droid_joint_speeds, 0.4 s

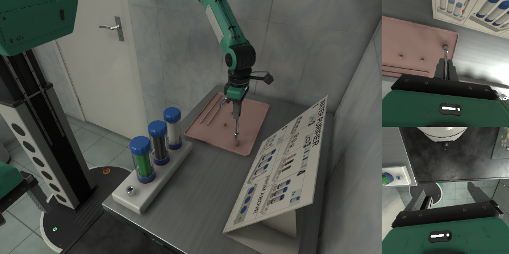R joints 32 74 -42 115 -106 88 -145, 466 -433 1064, 0 0 -100, 0 -100 0, 110. L joints 86 25 -122 70 95 -54 43, 697 193 950, 7 -1 -100, -6 -100 0, 9. Torso joints 832. Base. Camera 798 -483 1429, -30 72 -63, 93 38 -1

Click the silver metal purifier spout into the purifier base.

[-0.01, -0.01, -0.01, -0.01, -0.01, -0.01, -0.01, 0.00, 0.08, -0.24, 0.02, 0.00, 0.05, -0.09, 0.21, 1.00, 0.008, 0.000, 0.000, 0.000]
